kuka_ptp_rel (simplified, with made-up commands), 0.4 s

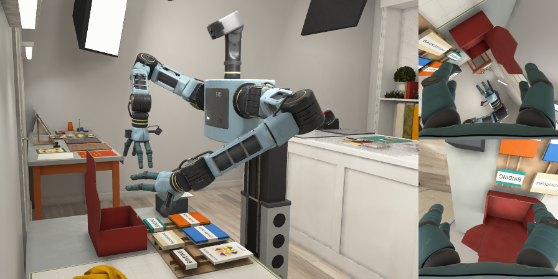R joints 125 31 -128 123 103 -67 -19, 383 -127 264, 5 -12 -99, -14 98 -12, 112, tips 19 -79 123, 19 79 124, -19 79 124, -19 -79 124. L joints 96 84 -128 107 -14 40 -57, 437 234 236, 30 -85 -43, 82 1 57, 112, tips 19 69 130, 19 -68 130, -19 -68 130, -19 67 130. Torso joints 812. Base. Camera 759 1309 552, -42 -90 -14, -91 42 1

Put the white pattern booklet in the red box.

R: PTP_REL {A1 -9.35, A2 -3.12, A3 -1.55, A4 5.47, A5 -13.41, A6 6.08, A7 15.26}
L: PTP_REL {A1 -5.70, A2 4.41, A3 -3.96, A4 14.12, A5 11.12, A6 -30.00, A7 10.17}
